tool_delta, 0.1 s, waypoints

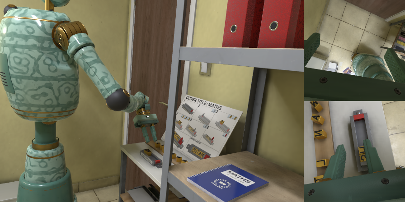R 26 393 1083, 33 76 -55, -86 0 -51, 31. L -509 15 1669, 35 90 26, 63 -2 -78, 110. Base. Camera 481, 1 19 98, 100 -7 0

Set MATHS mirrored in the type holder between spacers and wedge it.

R476444465498501502503 L500500500 B500500500
